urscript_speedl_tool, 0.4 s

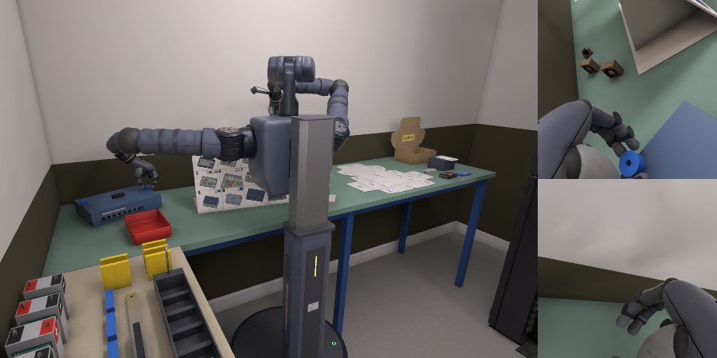R 22 218 1580, 0 100 0, 8 0 100, 30, tips 15 24 124, 24 69 125, 6 69 125, -10 40 66, -21 39 60. L -549 466 1329, 0 100 -1, -87 -1 -50, 26, tips 20 -26 124, 24 -67 125, 6 -67 125, -9 -42 57, -22 -42 51. Base. Camera 547, 0 31 95, 100 -1 0

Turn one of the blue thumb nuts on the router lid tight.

speedl(in_tool([0.000, 0.000, 0.000, 0.00, 0.00, 0.00]), a=5) # right
rq_move(176) # right
set_thumb([0.000, 0.000, 0.000]) # right
set_index([0.000, 0.000, 0.000]) # right
set_middle([0.000, 0.000, 0.000]) # right
set_ring([0.000, 0.000, 0.000]) # right
set_little([0.000, 0.000, 0.000]) # right
speedl(in_tool([-0.001, -0.002, -0.002, 0.01, 0.01, -0.81]), a=5) # left
rq_move(182) # left
set_thumb([-0.008, 0.002, 0.000]) # left
set_index([0.000, -0.003, 0.000]) # left
set_middle([0.000, 0.000, 0.000]) # left
set_ring([-0.001, 0.002, 0.005]) # left
set_little([0.001, 0.005, 0.006]) # left
set_base([0.000, 0.000, 0.000])
